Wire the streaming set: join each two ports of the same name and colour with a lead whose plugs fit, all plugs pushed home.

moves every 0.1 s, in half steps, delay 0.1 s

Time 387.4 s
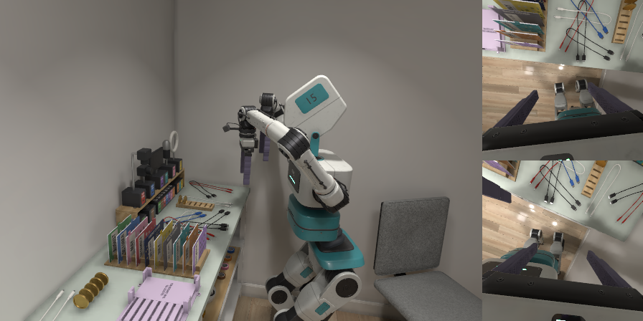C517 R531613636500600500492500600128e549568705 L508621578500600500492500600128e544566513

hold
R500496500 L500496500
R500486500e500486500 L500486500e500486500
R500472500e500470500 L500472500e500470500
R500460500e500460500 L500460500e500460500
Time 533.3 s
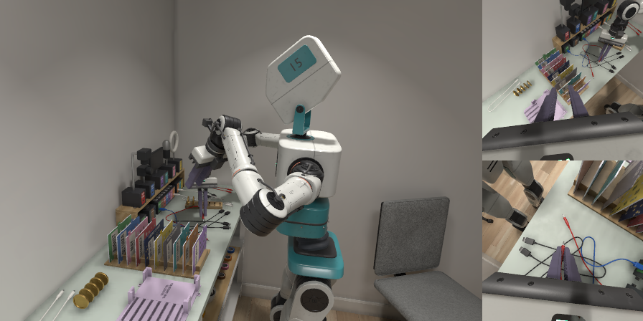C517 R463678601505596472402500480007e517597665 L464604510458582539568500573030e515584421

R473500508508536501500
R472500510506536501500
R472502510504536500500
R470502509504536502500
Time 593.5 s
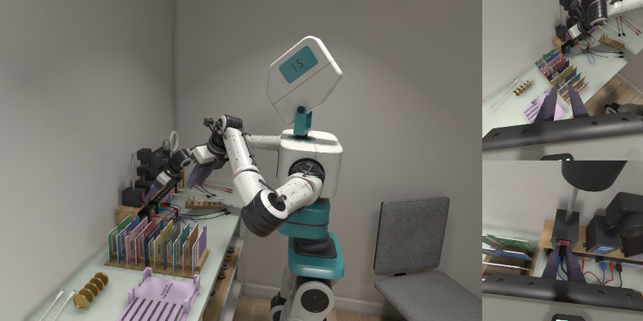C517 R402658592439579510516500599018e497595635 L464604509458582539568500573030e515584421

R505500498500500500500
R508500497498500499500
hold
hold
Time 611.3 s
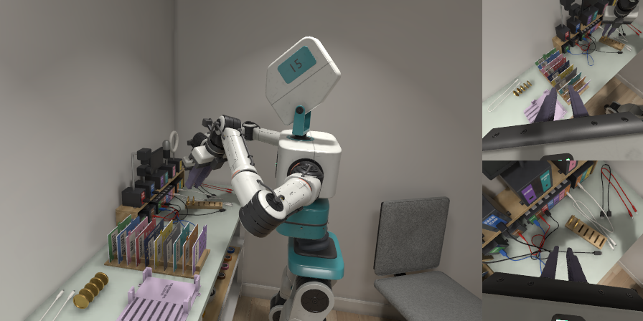C517 R449655629484594531589500545020e513589661 L464604510458582539568500573030e515584421

R541520522504536500500e507506509
R541522522504536500500e506504507
R540524524506536501500
R538526523506534501500
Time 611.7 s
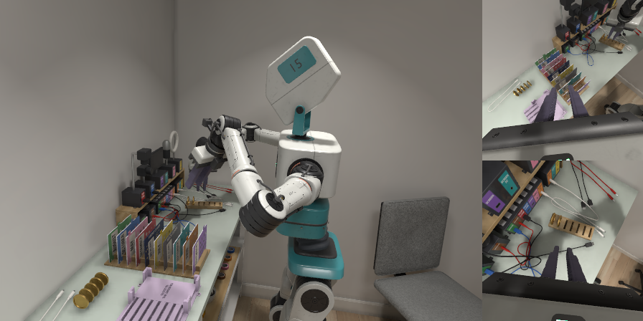C517 R459659634493593537598500520020e515590663 L464604510458582539568500573030e515584421

R537526520507534499500
R535526519509534499500
R535528519509534499500
R533530519510534498500
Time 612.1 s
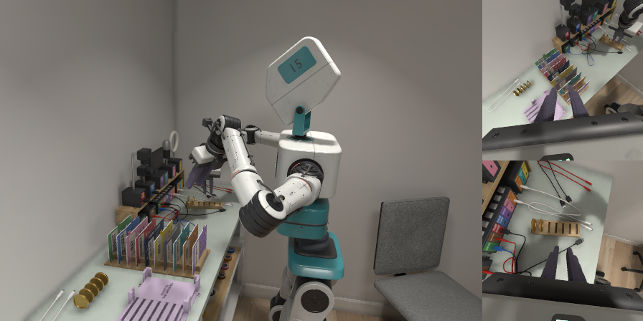C517 R468666639505590543599500490020e516595664 L464604510458582539568500573030e515585421

R532532518511534496500
R530534515510532498500
R529536514511532496500e493516491
R525538513511534496500
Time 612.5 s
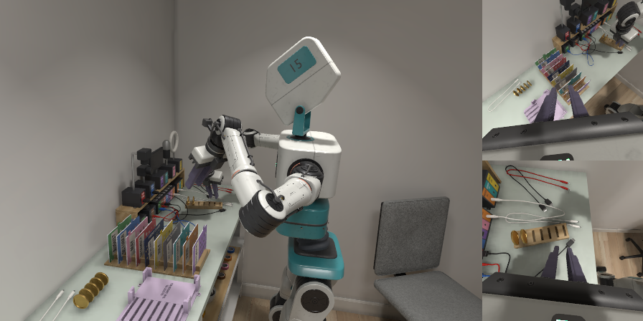C517 R475673643518586547594499465020e515599662 L464604510458582539568500573030e515584421

R521548511511530496500
R518556508509524495500
R513550506505516498500
R507538503
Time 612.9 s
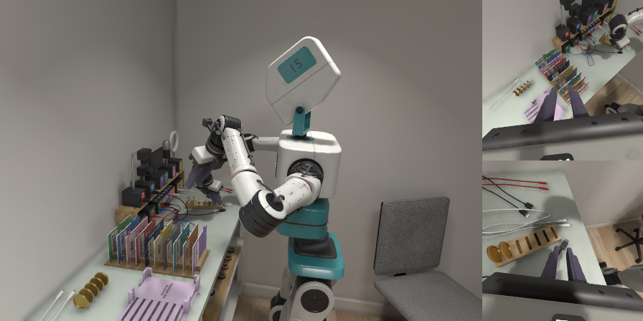C517 R479682645531582548585499447020e513604659 L464604510458582539568500573030e515584421

R504520502500502500500
hold
hold
hold
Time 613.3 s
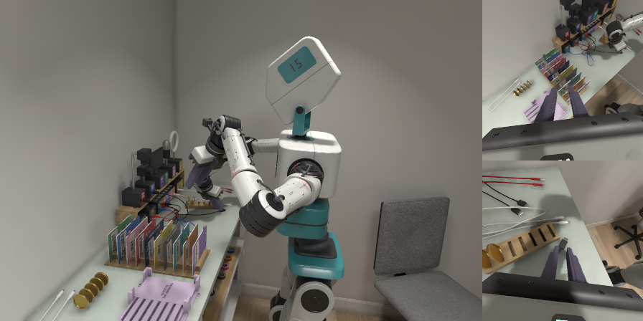C517 R480688645533582547583499444020e513607658 L464604510458582539568500573030e515584421

R497502503
R494504504
R495506502500498500500
R493508501
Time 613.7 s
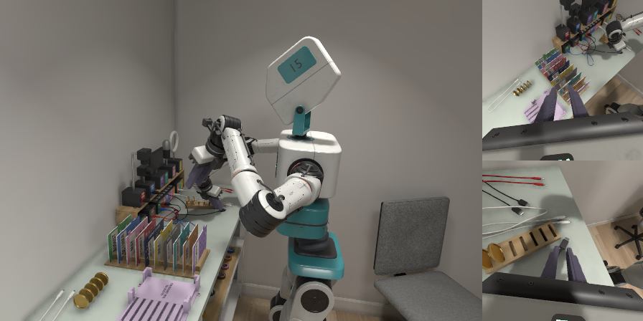C517 R479688646533582547583499444020e513607658 L464604510458582539568500573030e515584421

R493506501499498502500
R495506502
R494506504
R494506504
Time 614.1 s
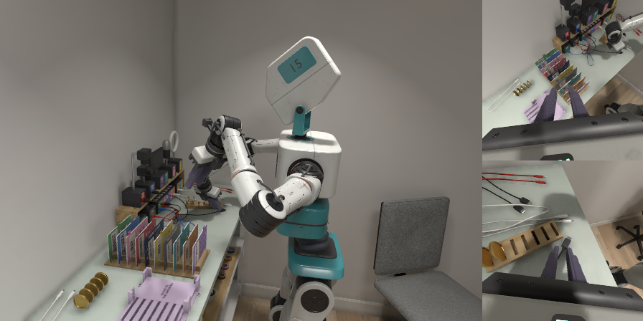C517 R478690646532582547584499445020e512608658 L464604510458582539568500573030e515584421

R495506502
R498506499
R500506500
R500506500
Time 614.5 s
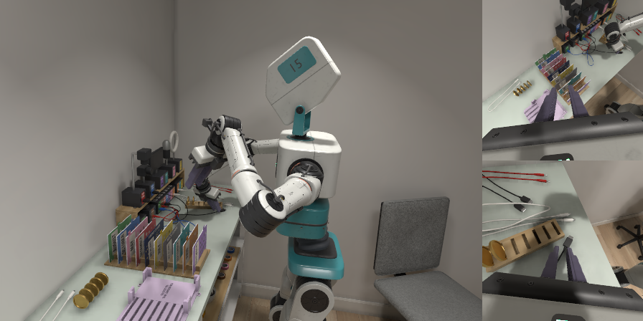C517 R477691647532582547584500445020e512608657 L464604510458582539568500573030e515584421

R500508500
R500508500
R500506500
R500506500
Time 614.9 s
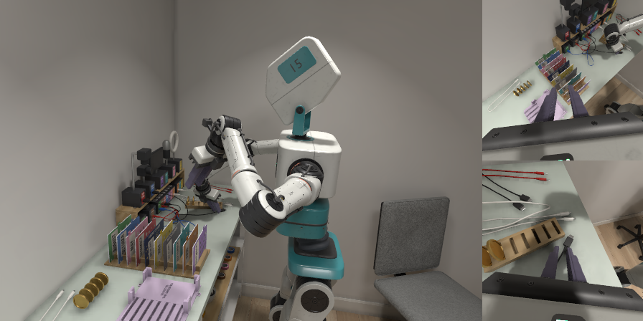C517 R477693647532582548584500445020e512609656 L464604510458582539568500573030e515584421

R500508500
R500508500
R500500500
hold
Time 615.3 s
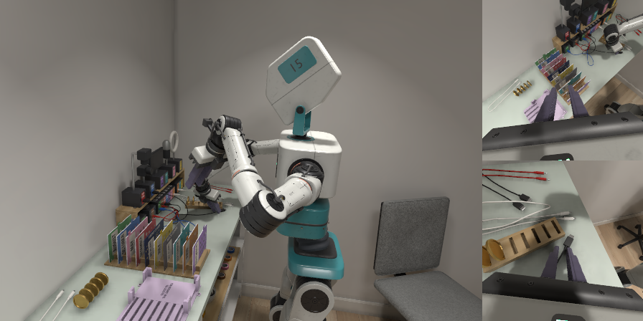C517 R477693647532582548584500445019e512610656 L464604509458582539568500573030e515584421

hold
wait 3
R500500500500500500480
hold
hold
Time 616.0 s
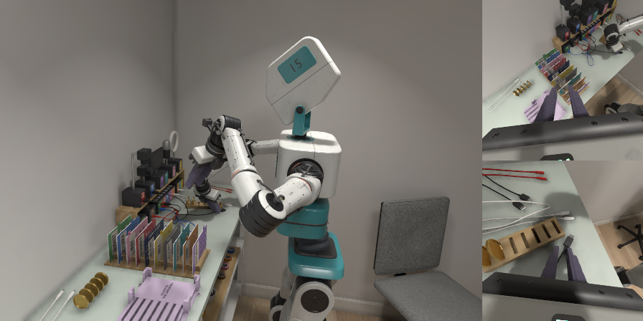C517 R477693647532582548584500445020e512610656 L464604510458582539568500573030e515584421

hold
hold
hold
R501500498
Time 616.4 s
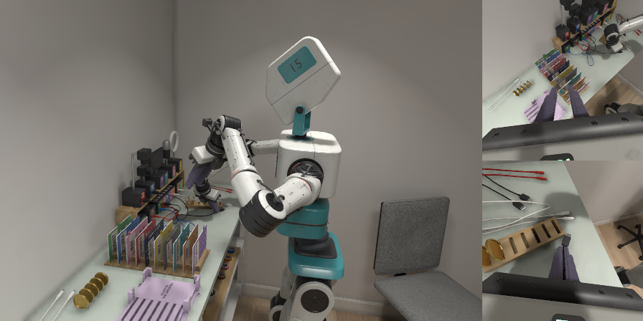C517 R477693647532582547584500445002e512610656 L464604510458582539568500573030e515584421

R502496494502498501500
R505494489
R509494480500494500500
R513494471500492500500
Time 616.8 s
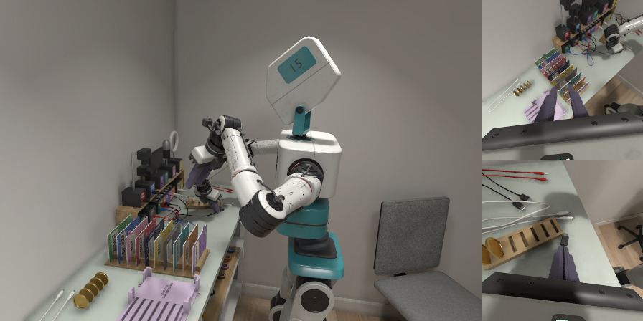C517 R478692644530582549585500447002e512609656 L464604510458582539568500573030e515584421

R516498468500492500500
R515504470500492500500
R509506478
R506506487500498500524
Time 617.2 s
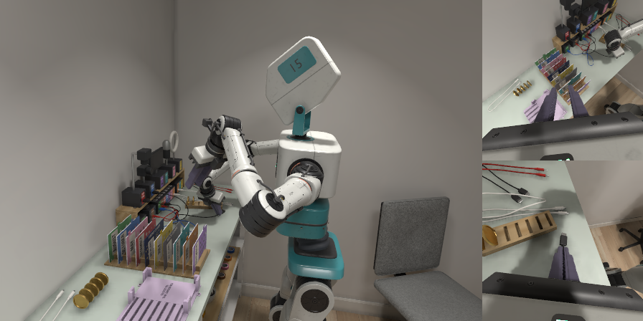C517 R481692638527582550588501452002e512610656 L464604510458582539568500573030e515584421

R502504494
hold
hold
hold
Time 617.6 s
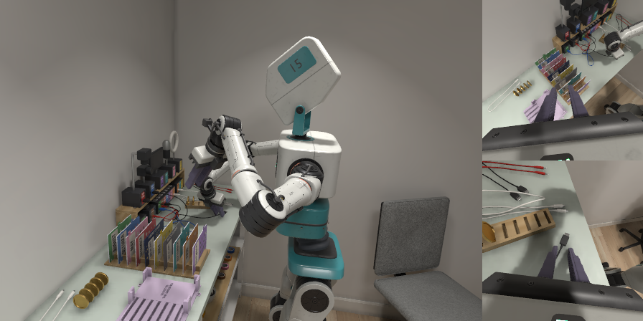C517 R482693637527582551588501452026e511611655 L464604510458582539568500573030e515584421

hold
R500498500
R501490503
R502482505
R508480517
